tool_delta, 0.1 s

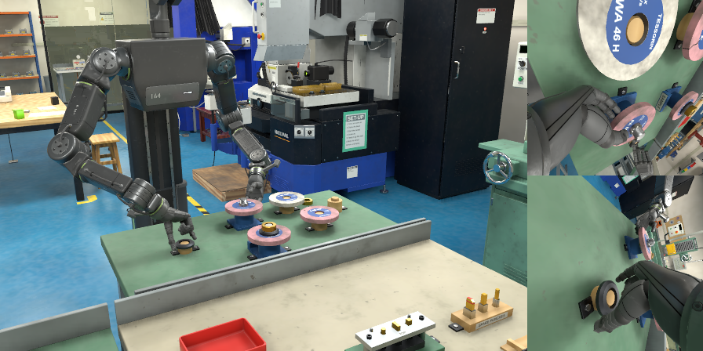R -250 616 1342, 33 91 -24, 58 1 81, 50, tips 13 -3 105, 12 83 106, 5 36 62, -8 34 55, -18 33 50. L -54 577 1608, -30 -8 -95, -9 -99 12, 30, tips 13 -18 104, 18 -61 105, 3 -60 105, -11 -61 102, -23 -62 92. Base. Camera 1498, -1 30 95, 100 2 0

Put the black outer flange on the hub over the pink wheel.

R500500500500500500499t500500500i501499500m500500500r500500499l500500500 L527536473513474522501t500500500i500500500m500499500r500500500l500500500 B500500500
